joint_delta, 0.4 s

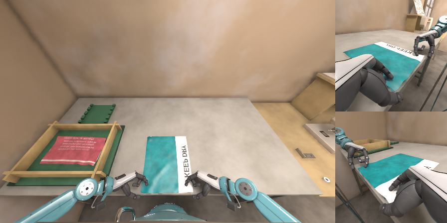R joints -16 39 -24 112 80 -40 -16, 232 -106 -5, -35 62 -71, 86 51 3, 24, tips 15 20 125, 15 74 126, 7 44 74. L joints -10 49 -35 112 87 -30 -16, 232 117 -5, -34 -61 -71, -86 51 -3, 24, tips 15 -20 124, 15 -74 125, 7 -43 74. Torso joints 351. Base. Head 0 46. Camera 134 0 611, 70 0 -72, 0 -100 0

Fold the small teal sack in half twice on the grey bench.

R436436563409751481098497t500504500i500500499m500500499 L395404616412767434055498t500498500i500501500m500500499 B500500500 E501500
